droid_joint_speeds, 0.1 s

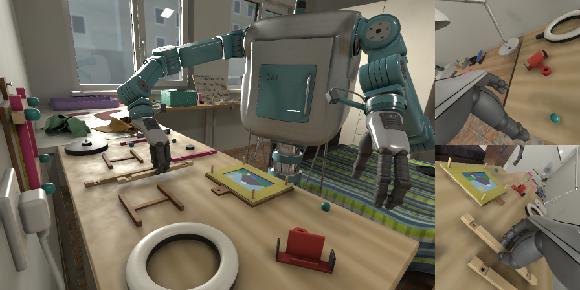R joints 81 35 -96 68 116 -46 -59, 565 -162 26, 0 0 -100, 25 97 0, 11, tips 15 34 124, 24 60 125, 7 59 125. L joints 15 27 -7 129 8 -102 45, 449 305 88, 0 -6 -100, -88 -48 3, 90, tips 15 6 125, 24 -100 125, 6 -99 125. Torso joints 281. Base. Camera 927 299 275, -77 -56 -30, -60 80 4

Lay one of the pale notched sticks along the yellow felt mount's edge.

[0.24, 0.09, -0.11, 0.19, 0.05, -0.04, 0.16, 1.00, 0.000, 0.000, 0.000, 0.000, 0.000, 0.000, 0.000, 0.000, 0.000, 0.01, 0.00, 0.01, 0.01, 0.01, -0.02, 0.00, 0.06, 0.000, 0.000, 0.000, 0.000, 0.000, 0.000, 0.000, 0.000, 0.000, -0.006, 0.000, 0.000, 0.00]
